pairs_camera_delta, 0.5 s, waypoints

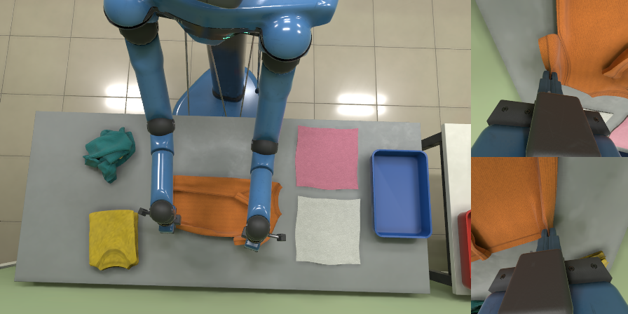R -244 260 1392, -1 36 93, -4 93 -36, 4. L 66 312 1336, -2 41 91, 32 -86 39, 4. Base. Camera 1452, 1 -17 -99

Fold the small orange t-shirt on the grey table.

R: position x=+1 y=-21 z=-4 rotation rx=-8.8 ry=-0.3 rz=+0.1 grip=-2 | L: position x=+2 y=-64 z=-8 rotation rx=-8.3 ry=-8.5 rz=-14.8 grip=-2 | base forward=+0 left=+0 turn_left=+0.0
